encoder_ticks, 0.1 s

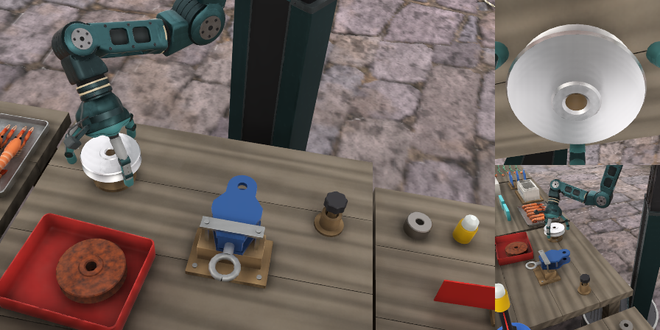R joints 11 7 97 41 -101 100, 426 4 60, -1 0 -100, -20 -98 0, 136, tips 0 -76 153, 66 38 152, -66 38 152. Torso joints 761. Base. Camera 806 655 823, -54 -42 -73, -67 74 6
2173,2129,3153,2510,902,3185,136,0,-76,153,66,38,152,-66,38,152,761,0,0,2048

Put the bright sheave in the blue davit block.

2173,2128,3155,2510,902,3184,131,0,-72,153,63,36,152,-63,36,152,761,0,0,2048
